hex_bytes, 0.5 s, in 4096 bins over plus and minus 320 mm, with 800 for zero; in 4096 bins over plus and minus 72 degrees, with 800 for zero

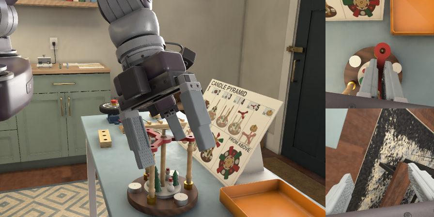R 16 156 373, 32 87 -38, 73 -48 -49, 94. L 49 273 768, 42 91 5, 13 0 -99, 13. Base. Camera 459, 1 26 97, 100 -2 0

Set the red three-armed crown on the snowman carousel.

8008008008008008000007E0801842800800800FF4800800800
